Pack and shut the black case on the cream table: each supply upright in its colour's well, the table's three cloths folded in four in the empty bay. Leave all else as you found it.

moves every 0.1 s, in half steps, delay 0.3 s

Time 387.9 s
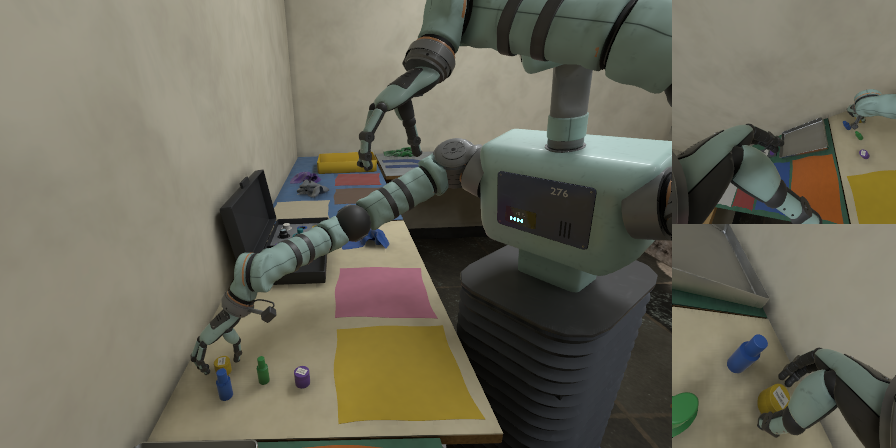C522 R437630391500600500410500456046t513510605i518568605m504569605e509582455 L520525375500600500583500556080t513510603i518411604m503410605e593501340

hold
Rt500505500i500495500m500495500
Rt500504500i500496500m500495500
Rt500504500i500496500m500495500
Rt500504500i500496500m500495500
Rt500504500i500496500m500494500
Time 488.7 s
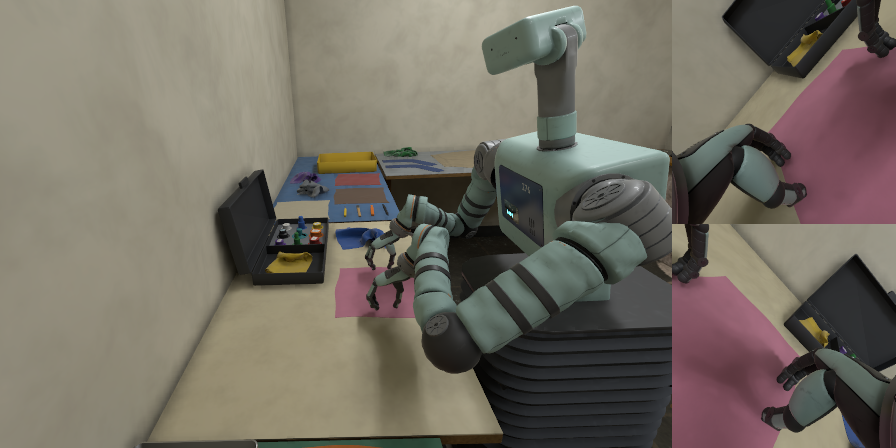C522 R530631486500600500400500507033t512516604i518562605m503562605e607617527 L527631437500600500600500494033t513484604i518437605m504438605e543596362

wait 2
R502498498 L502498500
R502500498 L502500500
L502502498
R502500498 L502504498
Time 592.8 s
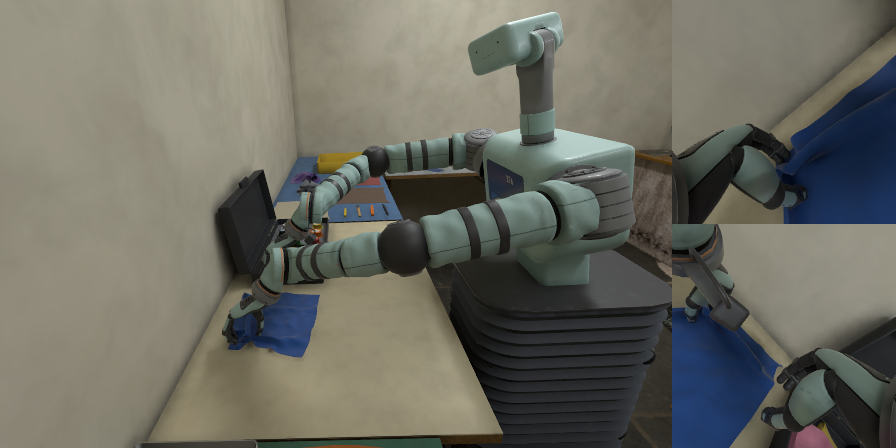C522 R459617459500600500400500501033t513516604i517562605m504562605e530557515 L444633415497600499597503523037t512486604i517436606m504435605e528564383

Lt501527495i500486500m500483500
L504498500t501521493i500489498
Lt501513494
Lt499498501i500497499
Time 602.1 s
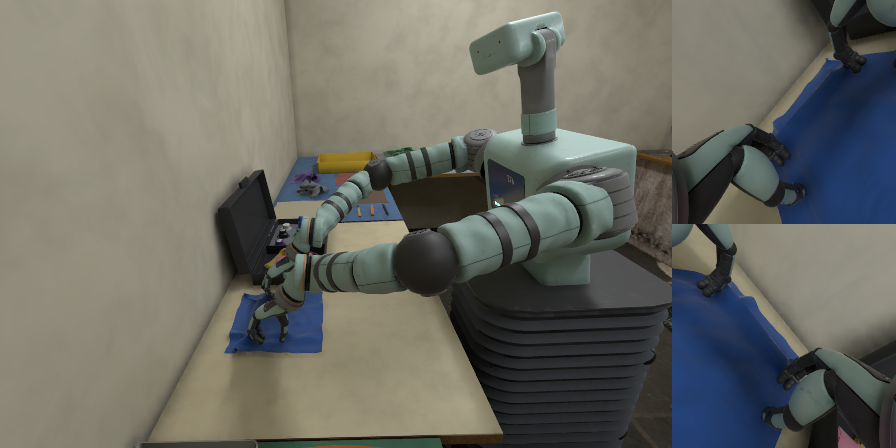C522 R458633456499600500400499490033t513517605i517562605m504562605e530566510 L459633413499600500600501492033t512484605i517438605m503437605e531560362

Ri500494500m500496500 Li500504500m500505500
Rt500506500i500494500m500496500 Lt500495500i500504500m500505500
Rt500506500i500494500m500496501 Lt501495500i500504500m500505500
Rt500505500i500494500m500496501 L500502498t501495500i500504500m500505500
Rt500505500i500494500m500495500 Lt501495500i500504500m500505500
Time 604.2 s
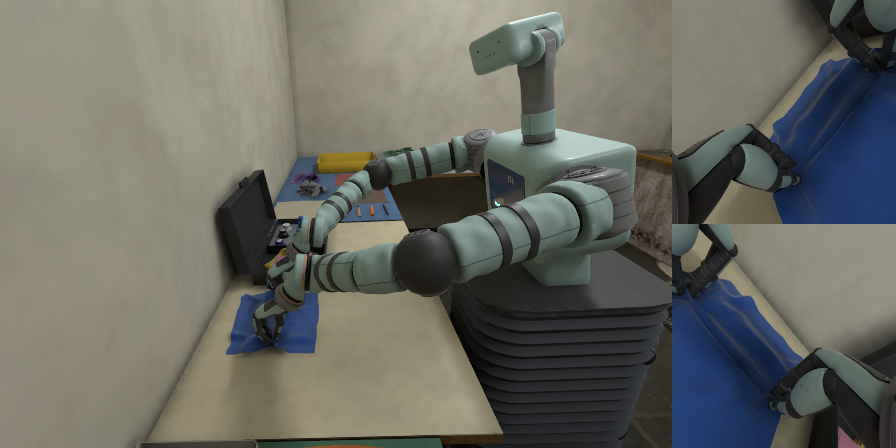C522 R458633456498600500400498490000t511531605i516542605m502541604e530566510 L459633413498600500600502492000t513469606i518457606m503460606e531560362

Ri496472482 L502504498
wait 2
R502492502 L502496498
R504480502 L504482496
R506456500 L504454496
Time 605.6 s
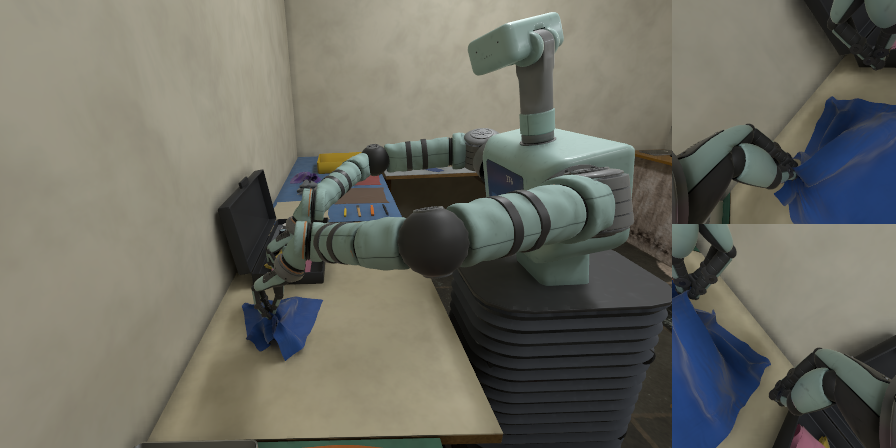C522 R461613456499600500400499490000t511540602i518536603m503539604e530555517 L461614413499600500600501492000t512463604i518456606m502459607e533548356

R568472495500502498500t502512494i499494497m498497499 L568470497
R570484497t501507496i500497499m499499500 L570484497
R574492497t501502498i501500500m500500501 L572494497m503518488
R576498497t500498500i500502501m500501501 L574496495
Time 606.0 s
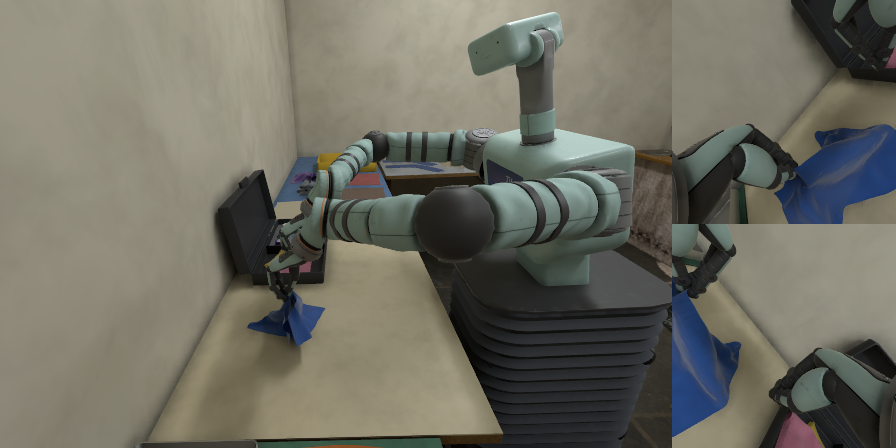C522 R472602454499600500400499491000t511540603i518538604m504540604e531546522 L472603411499600500600501492000t512463604i518456606m502459607e537539349

R576500497t500497500i500502501m500502501 L574496497
R576500497 L574498497
R574498497t500499500e502484500 L574500497e515488487
R566498497 L566500499
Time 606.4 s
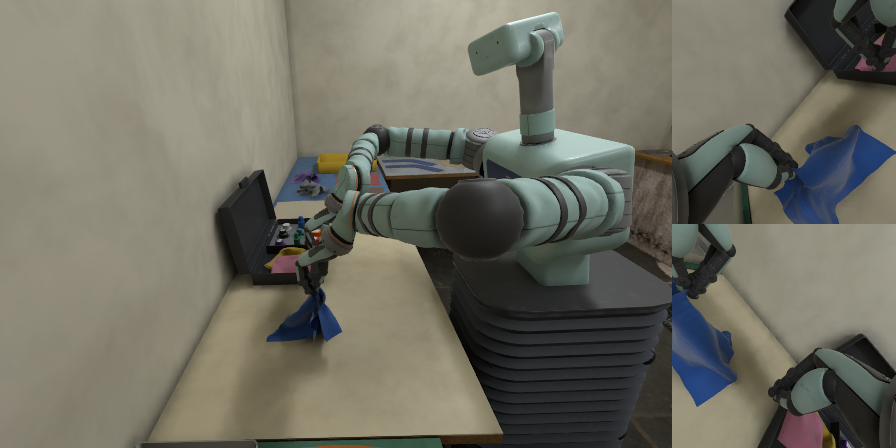C522 R488600454499600500400499492000t511539602i520539604m503540605e532542527 L488601410499600500600501492000t512462604i519456606m503458607e541536342

R558500496t499499500 L556498500
R542500498 L542498500
R526498499 L526498499
R512498500 L512498500
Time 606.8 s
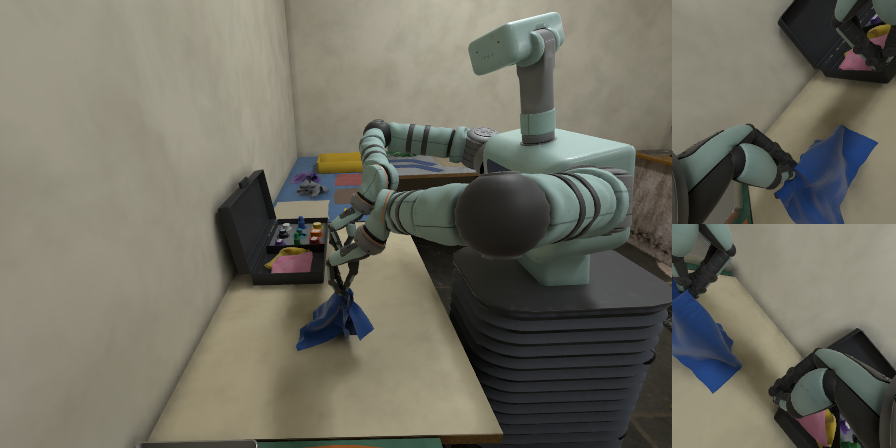C522 R503600453499600500400499492000t511538602i520540605m503542605e533539528 L503601410499600500600501492000t512462604i519456606m503458607e545534338

hold
hold
hold
hold
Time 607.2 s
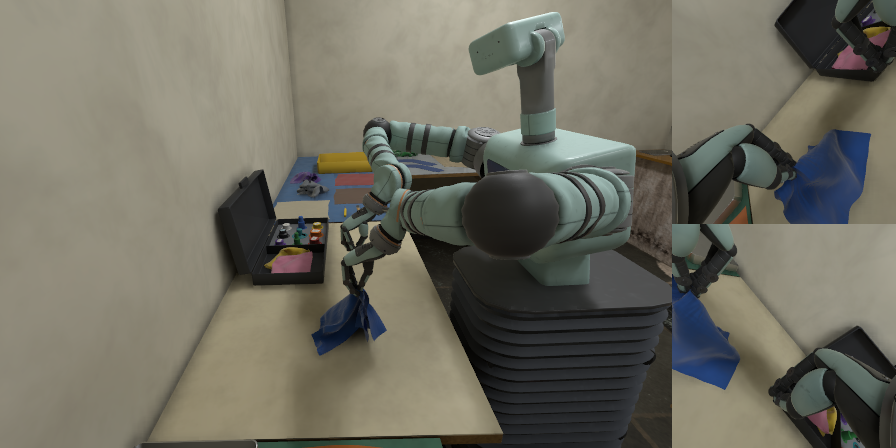C522 R509600453500600500400500492000t510538602i519540605m502542606e533538527 L509601410500600500600500492000t512463604i519456606m503458607e546533337

hold
hold
hold
hold
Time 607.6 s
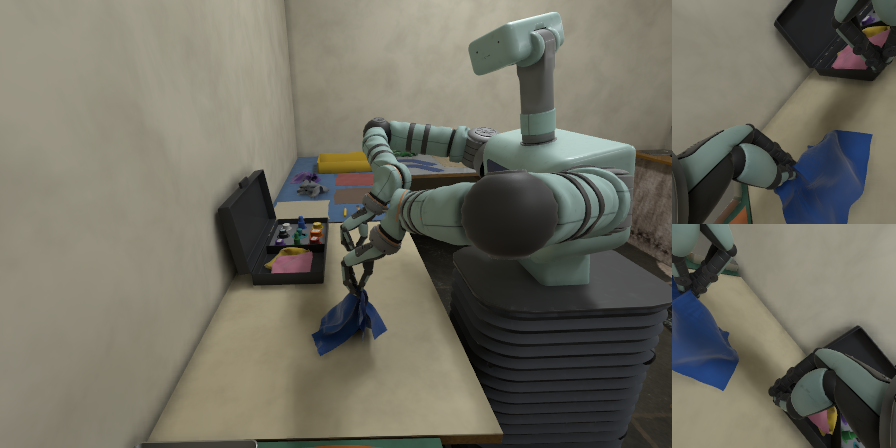C522 R509600453500600500400500492000t510538602i519540605m502542606e533538527 L509601410500600500600500492000t512463604i519456606m503458607e545533338

hold
hold
hold
hold
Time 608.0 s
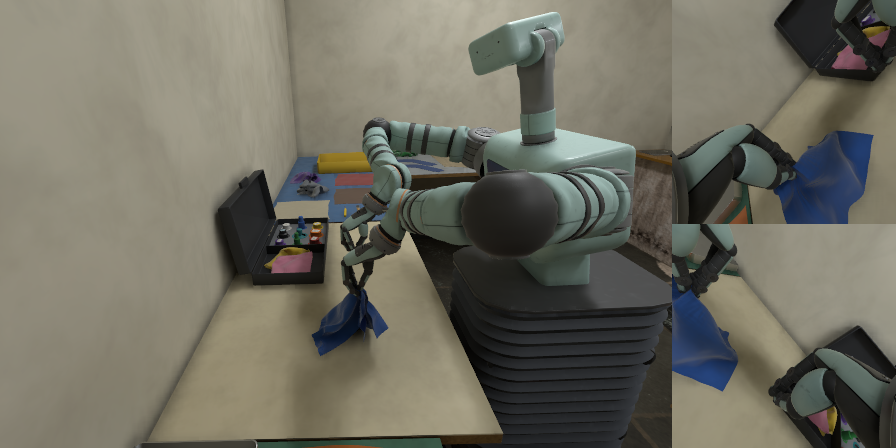C522 R509600453500600500400500492000t510538602i519540605m502542606e533538527 L509601410500600500600500492000t512463604i518456606m503458607e545533338

hold
Rm500499500
hold
hold
hold
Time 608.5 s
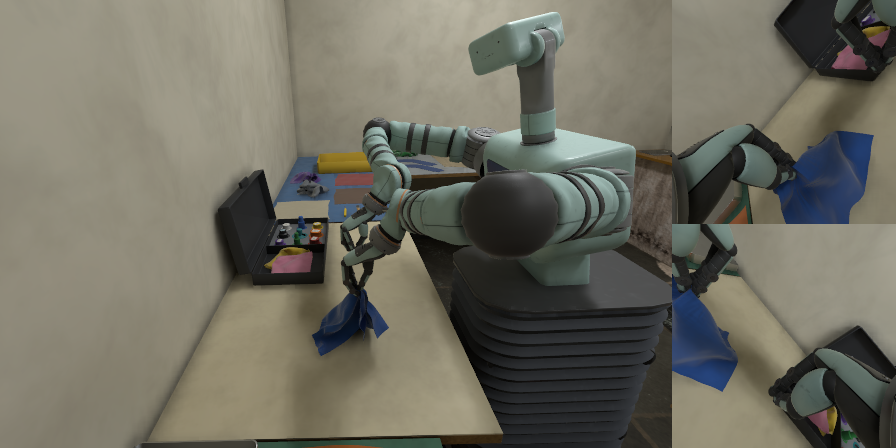C522 R509600453500600500400500492000t510538602i519540605m502542606e533538527 L509601410500600500600500492000t512463604i518456606m503458607e545533338

hold
hold
hold
hold
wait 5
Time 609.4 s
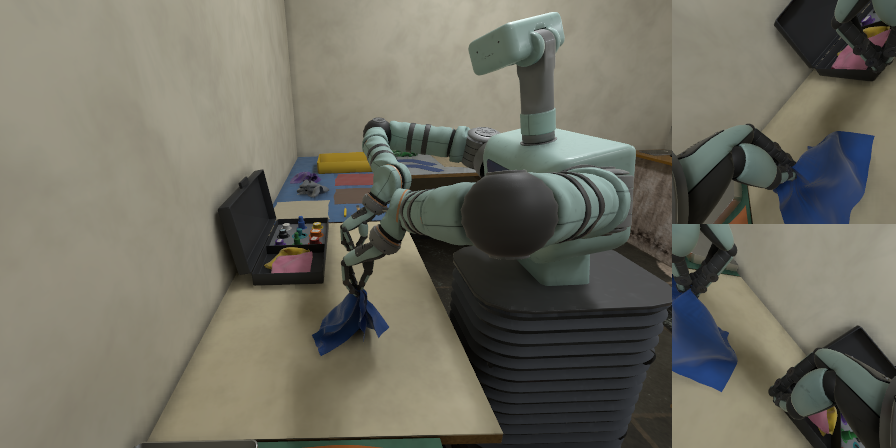C522 R509600453500600500400500492000t510538602i519540605m502542606e533538527 L509601410500600500600500492000t511463604i518457606m503458607e545533338

hold
hold
hold
hold
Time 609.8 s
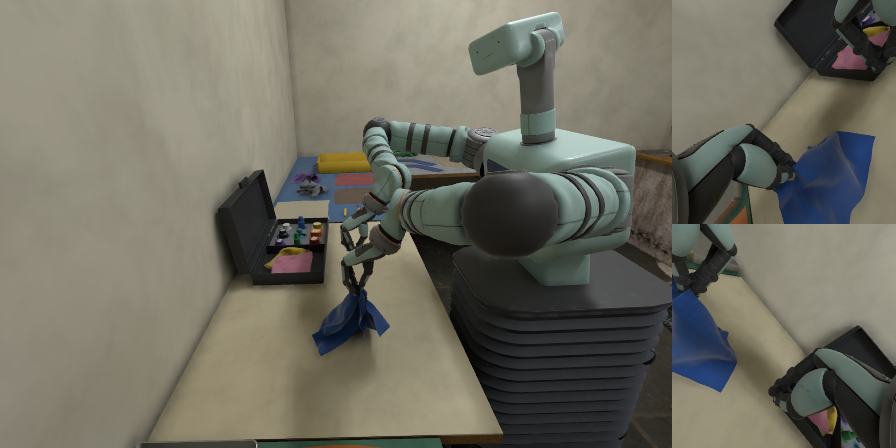C522 R509600453500600500400500492000t510538602i519540605m502542606e533538527 L509601410500600500600500492000t511463604i518457606m503458607e545533337

hold
hold
hold
hold
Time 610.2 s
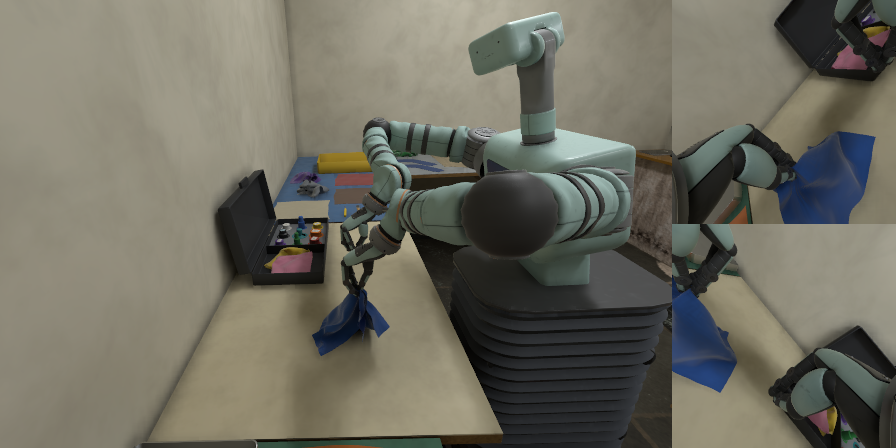C522 R509600453500600500400500492000t510538602i519540605m502542606e533538527 L509601410500600500600500492000t511463604i518457606m503458607e545533337

hold
R500498498500496500500t500499500i501502500m500500499 L504500496500496500500
R498500494500492500500t500491502i502508503m500507501 L508504490500492500500
R494502490500484500500t500479502i502520503m500518501 L513510481500488500500
R491504484500478500500t500475501i501527502m500523500 L517514471500482500500
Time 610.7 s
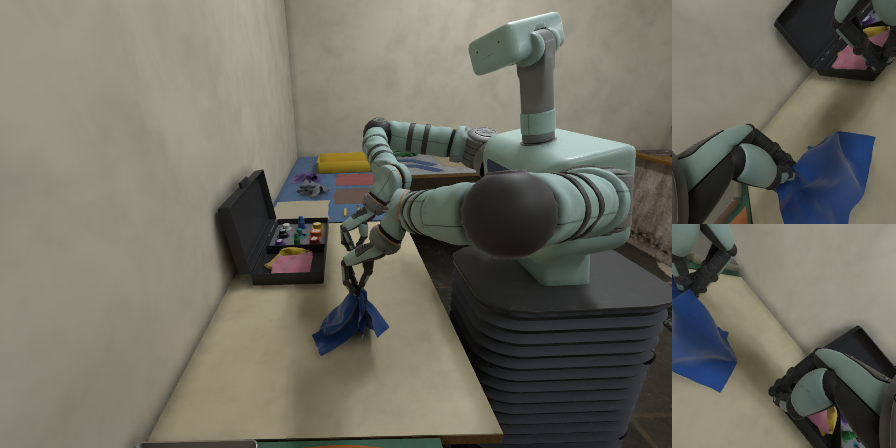C522 R509600453500600500400500492000t510538602i519540605m502542606e533538527 L509601410500600500600500492000t511463604i518457606m503458607e545533337

R487506481500476502500m501515499 L519516467500478500500
R489506482500476502500t501490500i499513498m501510499 L521516467500478500500
R489504484500474500500i498505498 L519518467498478500500
R487504483498474500500 L519520469498478500500
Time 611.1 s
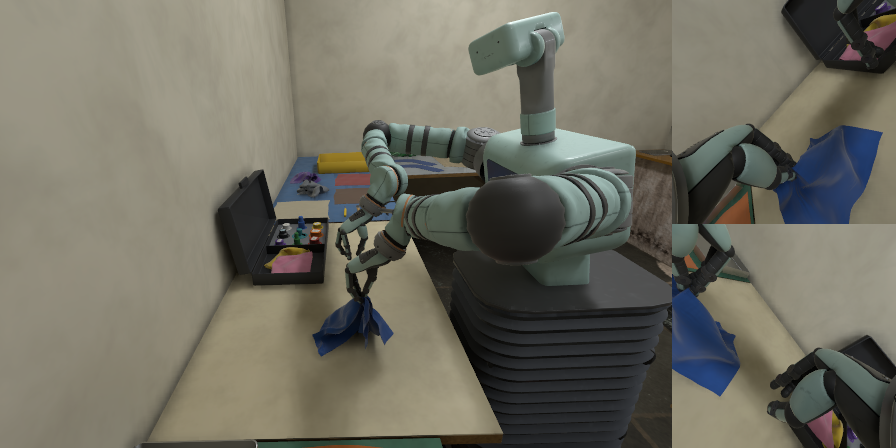C522 R507601450500600500402500481022t510521604i521555608m502557606e533540528 L511603405500600500600500502000t511463604i518457606m503458607e547534336

R487506481498476500500 L517522471500480500500
R489506482500476500500t501501501 L517524473500480500500
R489504482500474502500i499500500 L517528475498480500500
R489504484498474502500t501501501 L515528477498480500500
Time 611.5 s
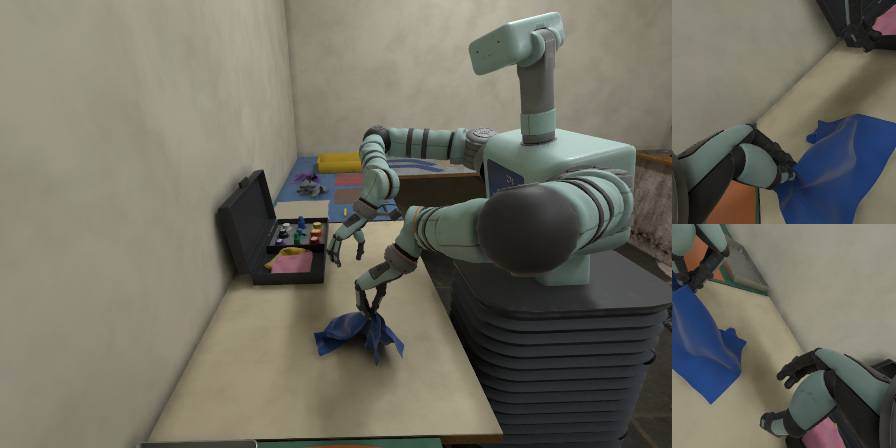C522 R504603446500600500407500462043t511511604i519567606m503566605e533544528 L515608398500600500598500518000t511463604i518457606m503458607e549536333

R489506486500478500500 L513526479500482500500
R490504488500482500500t501500500 L511522482500484500500
R494500490498486500500 L509514486500488500500
R498498494500492500500 L508506492500494500500
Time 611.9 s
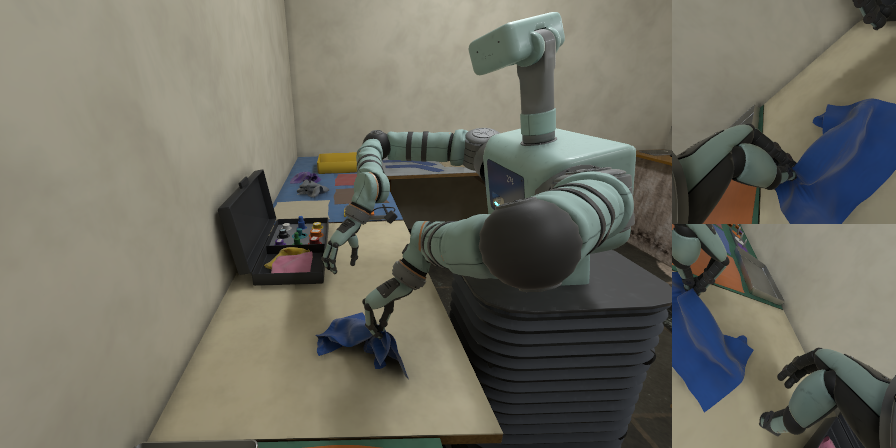C522 R501605442500600500416500445042t512512605i518567606m503567605e533548528 L518615392500600500594500533000t511463604i518457606m503458607e549540332

hold
hold
L502498502
hold
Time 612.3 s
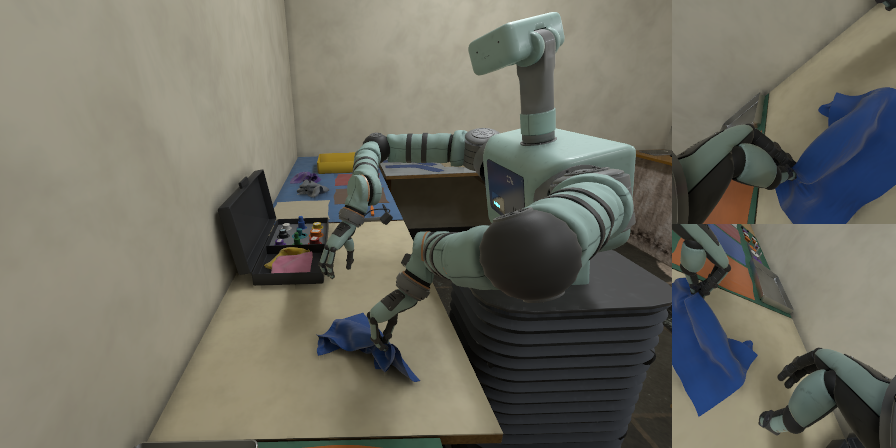C522 R499606439500600500423500437042t513512605i518567606m503567605e532549526 L520618389500600500591500541000t511463604i518457606m503458607e549542331

hold
hold
R502498502496502500500 L500490502
R502498502490504498500 L498484506500502500500
R504498504482508493500 L494474510500506500500
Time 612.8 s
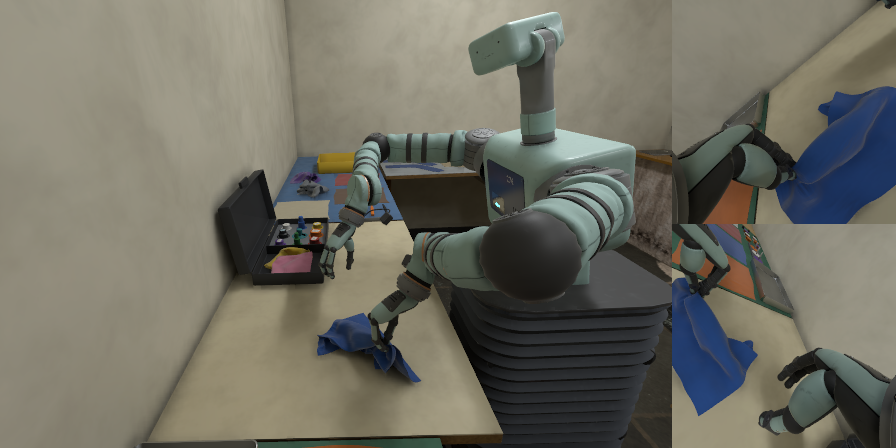C522 R499606439500600500423500437042t513512605i518567606m503567605e532549526 L520619389500600500591500541000t511463604i518457606m503458607e549542332

R504498506476510491500 L489464514500510500500e502476502
R504498506472512491500 L489460516500510500500e500470508
R504500506470512491500 L489460518500510502500e500476506
R504500508470512491500 L489460516500508502500e502484502
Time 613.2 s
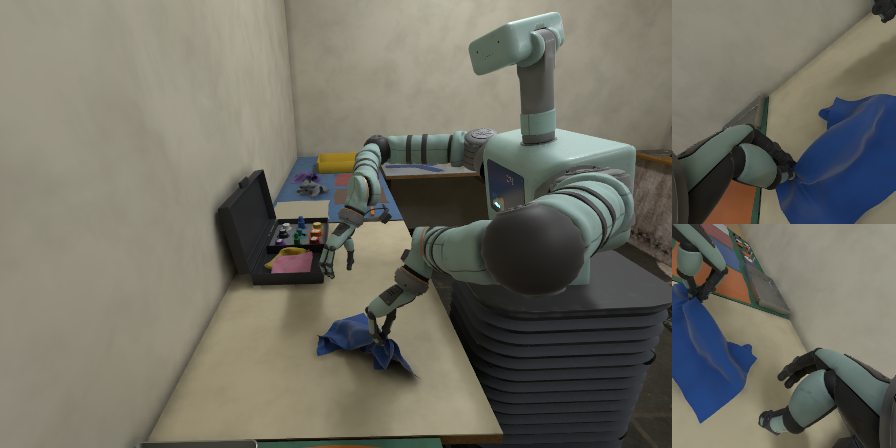C522 R499606440503600491420497440042t513512605i518567606m503567605e533551529 L518615390500600500592500538000t511463604i518457606m503458607e549540332

R504498506470512491500 L489460514500508500500e502482504
R504500504470512491500 L489460514500510500500
R504500506472512489500 L489460516500510500500
R504498506472512489500e523530523 L489458516500508500500
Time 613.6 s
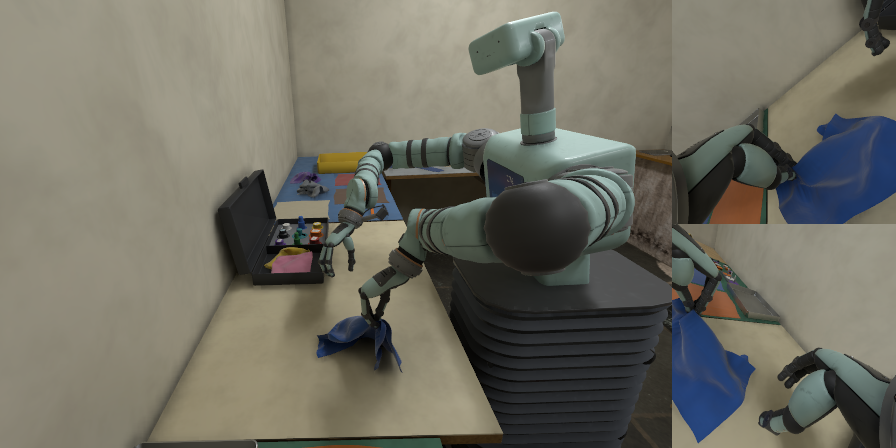C522 R500606440509595469414491449042t513512605i518567606m503567605e537557536 L516607393500600500595500531000t511463604i518457606m503458607e550535332

R506502504470512491500 L489460516500510500500
R506502504470512491500 L489460516500510500500
R506502504472512491500 L490462512500508500500
R504500504472512491500 L490460512500510502500
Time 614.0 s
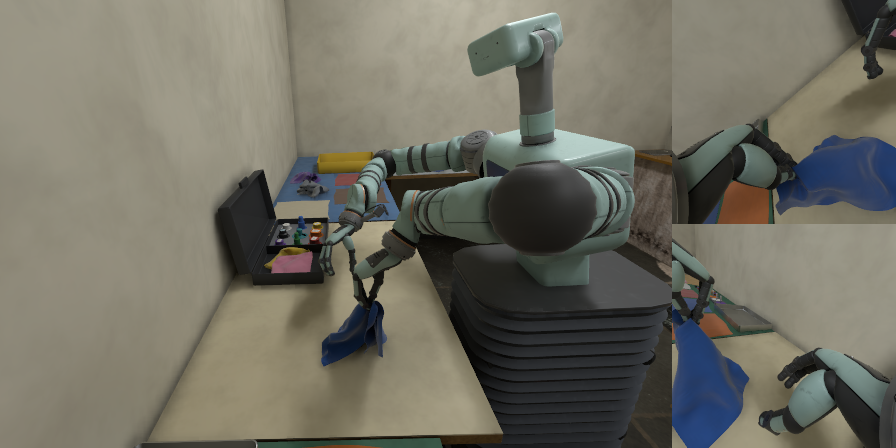C522 R500606440512585448409488460042t513512605i518567606m503567605e541565542 L513598396500600500597500525000t511463604i518457606m503458607e551530333

R504502504470512491500 L490460512500510500500
R506502504470514491500 L490458510500508500500
R506502502470514491500 L490458510500508500500
R506502502470512491500 L490458510500510502500
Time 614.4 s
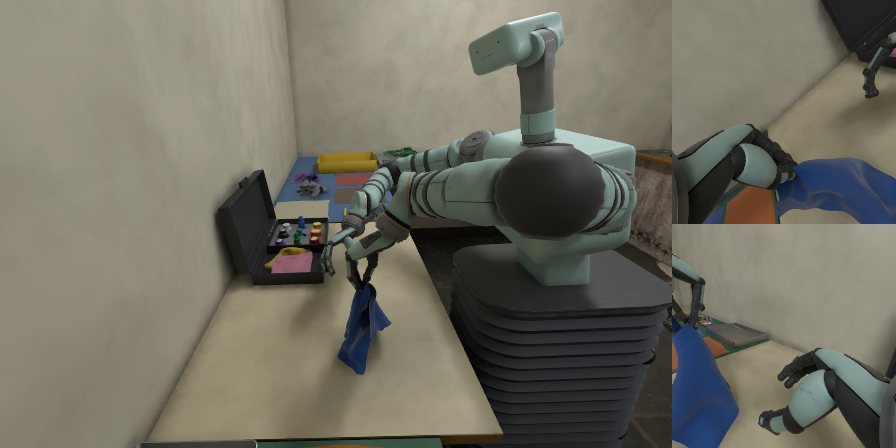C522 R501607441512573432406488469042t513512605i518567606m503567605e547574546 L510591399500600500598500518000t511463604i518457606m503458607e552526333

R506502504472512491500 L490460510500510502500
R506502502472512491500 L490460510500508500500
R506502502470512491500 L490458510500508500500
R506502502470512491500 L490460510500508500500
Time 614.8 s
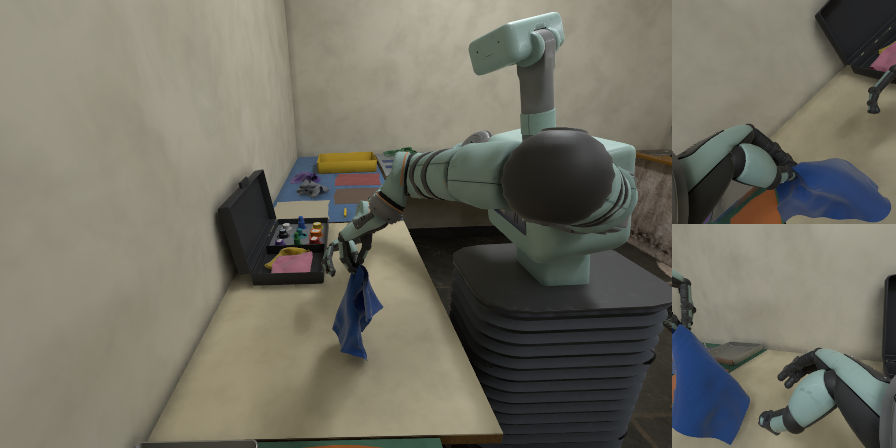C522 R502607441510555417402489481042t513512605i518567606m503567605e555586547 L508583401500600500599500511000t511463604i518457606m503458607e553523333

R506502502472512491500 L490460510500508500500
R506502502474512491500 L492464508500508500500
R504502500478510491500 L492468506500508500500
R504500500484506495500 L494476504
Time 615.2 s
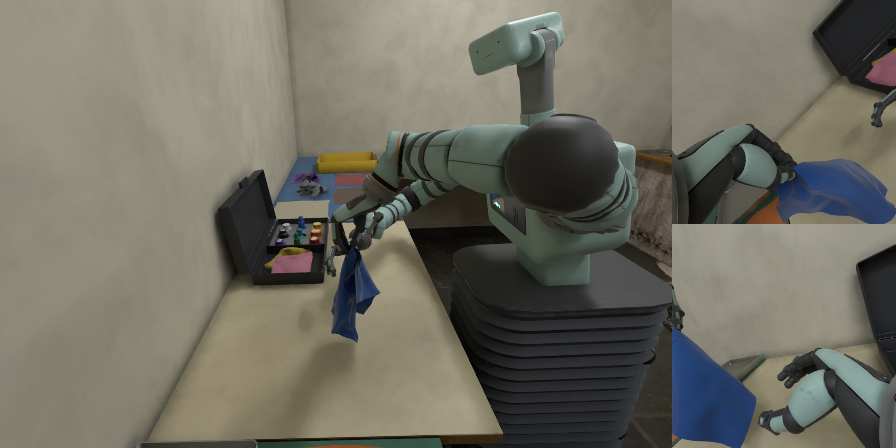C522 R502608441505535407400494492042t513512605i518567606m503567605e564598546 L505574403500600500600500505000t511463604i518458606m503458607e554520334

R504498500490504498500 L498486504500502502500
L500492502500502502500
hold
hold
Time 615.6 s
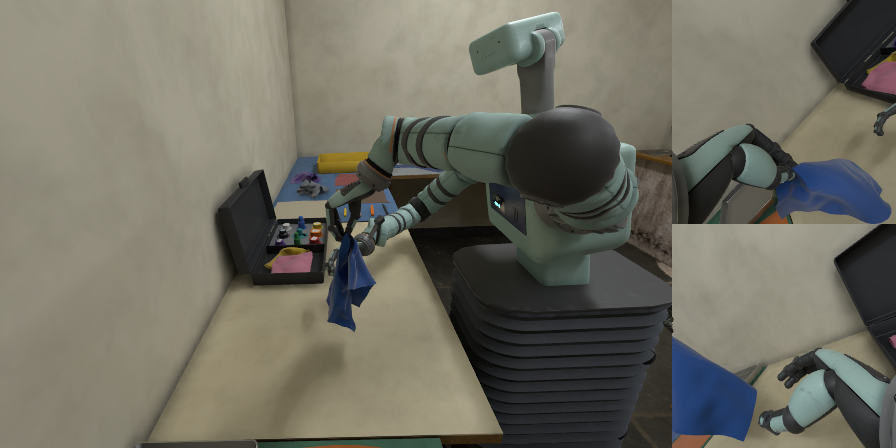C522 R503608442500519402400499500042t513512605i518567606m503567605e571607542 L503568405500600500600500500000t511463604i518458605m503458607e554518335

hold
hold
hold
hold
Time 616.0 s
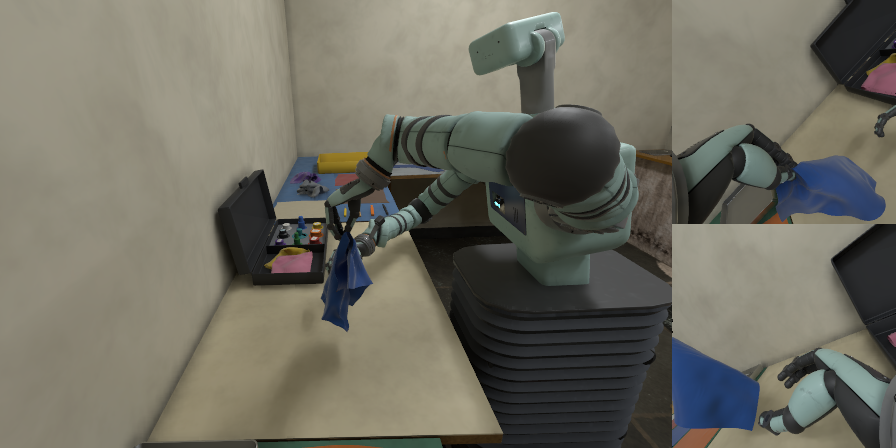C522 R503608441499518402400500501042t513512605i518567606m503567605e572608542 L502567405500600500600500499000t511463604i518458605m503458607e554518335

hold
hold
hold
hold
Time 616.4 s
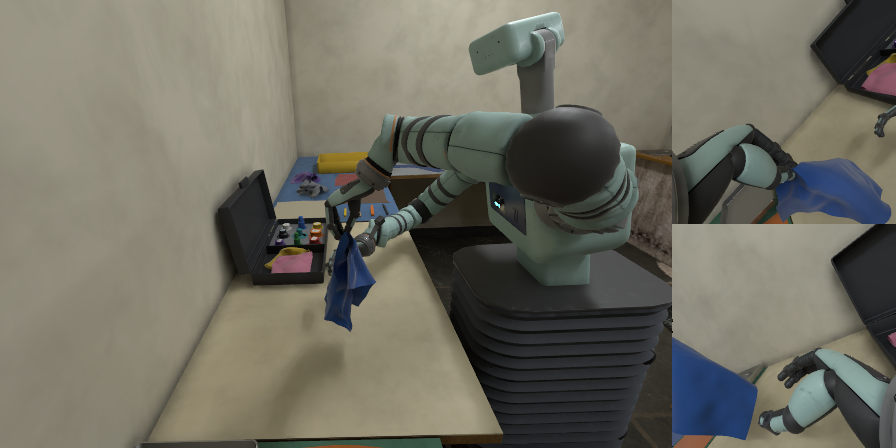C522 R503608441499518402400500501042t513512605i518567606m503567605e572608542 L502567405500600500600500499000t511463604i518458605m503458607e554518335

hold
hold
hold
hold
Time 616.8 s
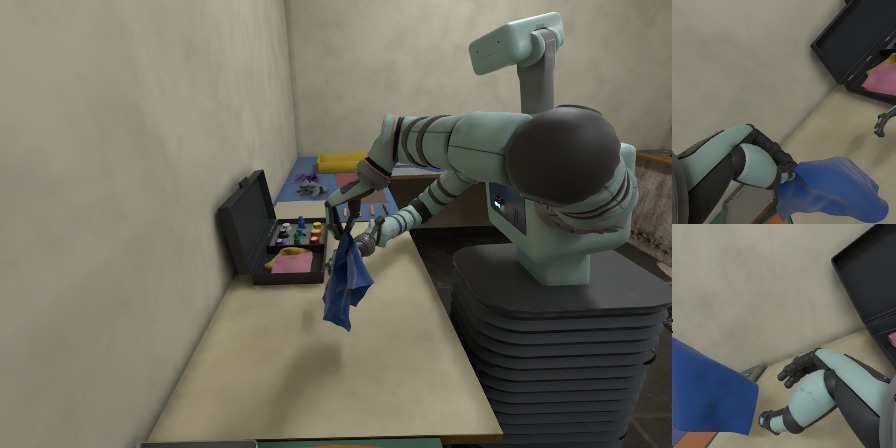C522 R503608441499518402400500501042t513512605i518567606m503567605e572608542 L502567405500600500600500499000t511463604i518458605m503458607e554518335

R500498502500504500500 L498496504
R496498506500508500500 L490496508500498500500
R492498510500514500500 L479496513500494500500
R487500516500520500500 L471498519500492500500
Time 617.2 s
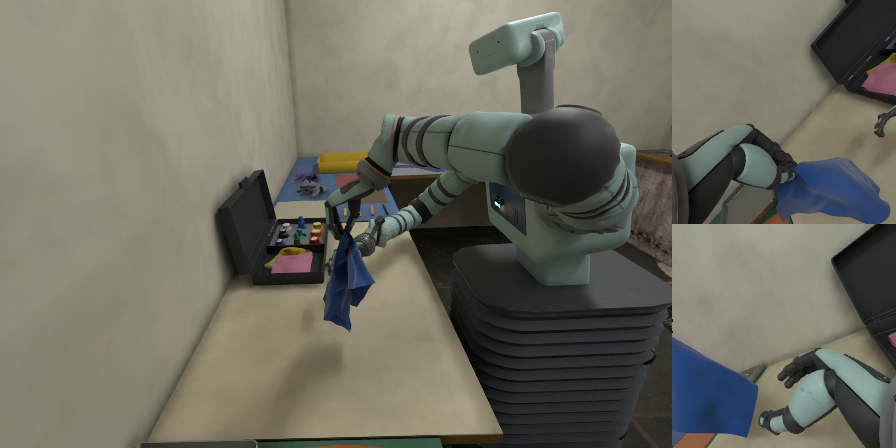C522 R503608442499518402400500501042t513512605i518567606m503567605e572608542 L502567405500600500600500499000t511463604i518458605m503458607e554518335

R483500517500522500500e533534467 L467498521500492500500
R483500517500524502500e532532463 L467496521500492502500
R485500517498524502500e534534457 L467496521500492502500
R485500517498524500500 L465496521500492502500
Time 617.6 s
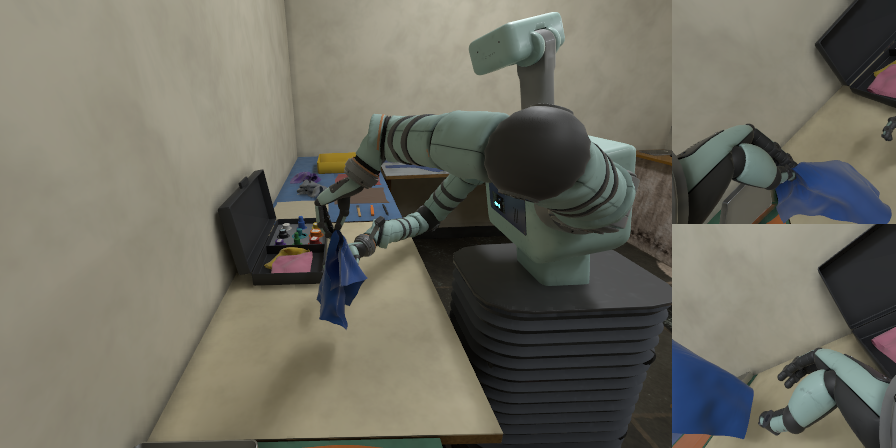C522 R500608444488518402401500513042t513512605i518567606m503567605e578614537 L497567408500600500600500504000t511463604i518458605m503458607e550518339

R483500515500524500500 L465496521500492502500
R483502515500524500500 L467498521500492500500
R486502511500524500500 L467498521500492500500
R486500509500524500500 L467496521500492502500
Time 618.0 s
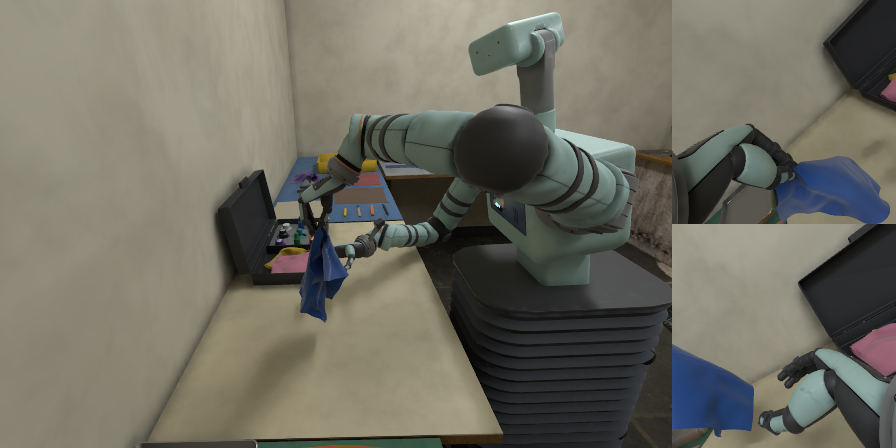C522 R495609448470517406405500530042t513512605i518567606m503567605e585621529 L489567412500600500600500510000t511463604i518458605m503458607e545518346

R486500507500524500500e516512445 L467496521500492502500
R486500505500524500500e510506452 L467498521500492502500
R484500505500524500500e506504454 L465498521500492500500
R484500505500522500500e504504456 L467498521500492500500
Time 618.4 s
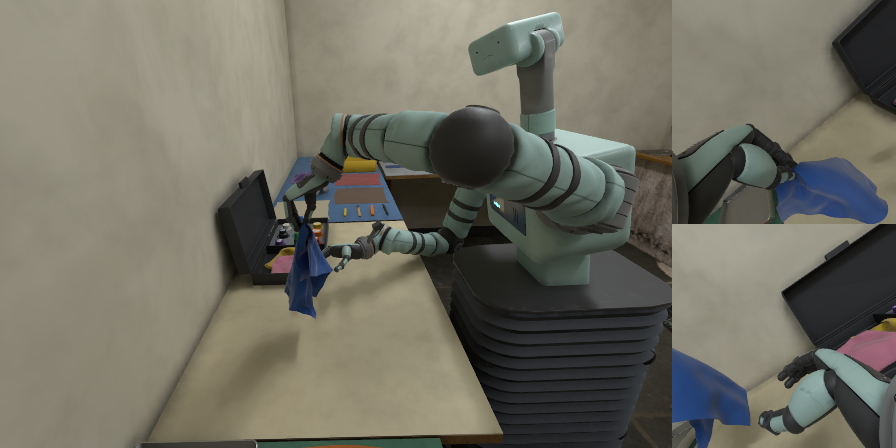C522 R491610451454517413411500546042t513512605i518567606m503567605e591626516 L481567417500600500599500516000t511463604i518458606m503458607e540519353

R486498505500520500500e502504460 L471496519502492502500
R490498506500518500500e501502464 L475496515502494502500
R494498502500514502500e499500476 L484496511500496502500
R496498500500508500500 L492496508
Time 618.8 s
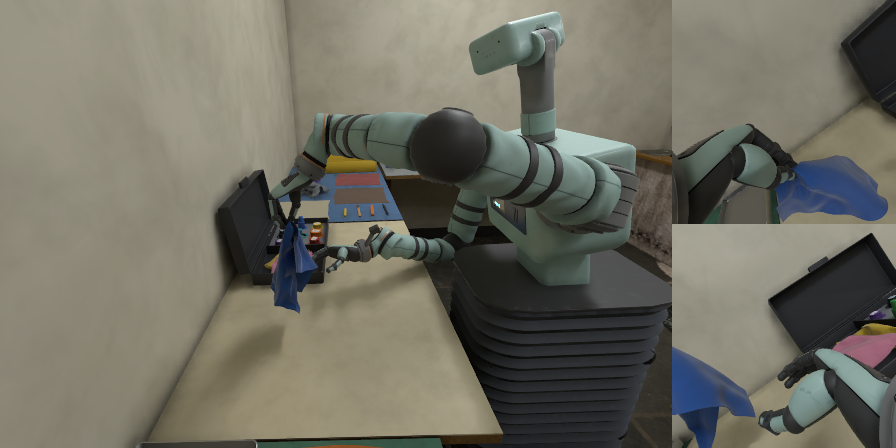C522 R487611452442517421419500559042t513512605i518567606m503567605e593627506 L474567421501600499598499521000t511463604i518458606m503458607e536520362

L498496504500498502500
hold
hold
hold
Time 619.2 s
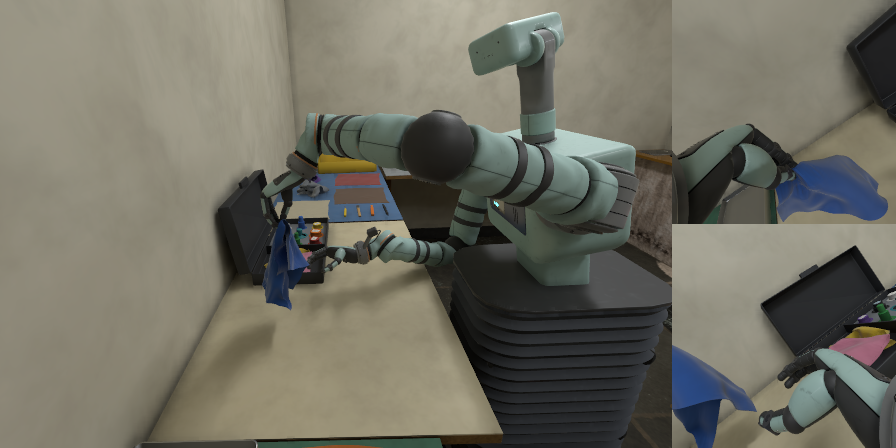C522 R485611453434517427426500567042t513512605i518567606m503567605e593627501 L469567423500600500597500524000t511463604i518458606m503458607e534521367

hold
hold
hold
hold
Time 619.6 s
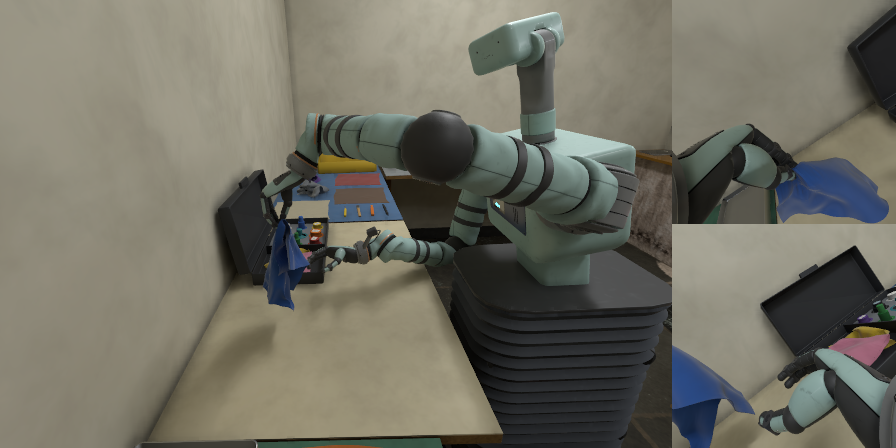C522 R484611453434518427426500567042t513512605i518567606m503567605e593627501 L469567424500600500597500525000t511463604i518458606m503458607e534521367

hold
hold
R500492500e492498506 L502492500
R498486498e483496513 L502486500
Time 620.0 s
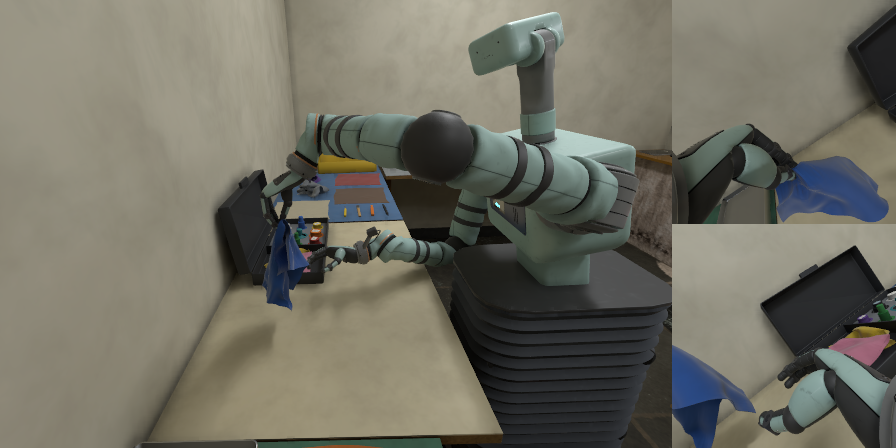C522 R484611453434518427426500567042t513512605i518567606m503567605e593627501 L469567424500600500597500525000t511463604i518458606m503458607e534521367

R496476496e473494517 L502478500
R494468494502500498500e463492519 L502470500
R492466494e459490518 L502466500
R492464494502500500500e459486518 L504464500
